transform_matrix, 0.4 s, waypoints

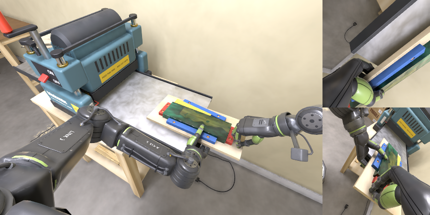R 447 -168 919, 3 -1 -100, 25 97 -1, 0, tips 13 43 122, 24 48 125, 5 51 126, -10 41 60, -22 40 54. L 475 -30 906, 96 -24 12, -12 3 99, 30, tips 15 -28 124, 21 -73 126, 4 -73 126, -13 -72 122, -28 -68 109. Base. Head 16 47. Camera 103 21 1409, 65 19 -74, 27 -96 0
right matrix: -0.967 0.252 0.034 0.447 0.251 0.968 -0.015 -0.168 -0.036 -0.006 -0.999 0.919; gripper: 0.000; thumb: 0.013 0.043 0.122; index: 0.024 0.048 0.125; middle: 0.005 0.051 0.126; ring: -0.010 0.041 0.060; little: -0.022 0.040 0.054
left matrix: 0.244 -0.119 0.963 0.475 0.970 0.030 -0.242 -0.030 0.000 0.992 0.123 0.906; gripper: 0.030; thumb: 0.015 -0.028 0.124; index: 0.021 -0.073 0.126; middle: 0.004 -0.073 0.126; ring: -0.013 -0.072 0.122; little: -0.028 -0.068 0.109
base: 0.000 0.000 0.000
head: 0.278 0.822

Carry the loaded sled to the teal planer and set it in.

right matrix: -0.967 0.252 0.022 0.443 0.252 0.968 -0.005 -0.169 -0.023 0.001 -1.000 0.903; thumb: 0.012 0.042 0.122; index: 0.024 0.047 0.125; middle: 0.005 0.050 0.126; little: -0.021 0.041 0.053
left matrix: 0.242 -0.136 0.961 0.475 0.970 0.031 -0.241 -0.030 0.003 0.990 0.140 0.892; gripper: 0.015; thumb: 0.014 -0.058 0.111; index: 0.020 -0.048 0.119; middle: 0.005 -0.058 0.122; ring: -0.012 -0.067 0.121; little: -0.027 -0.067 0.110
base: 0.000 0.000 -0.001
head: 0.276 0.821
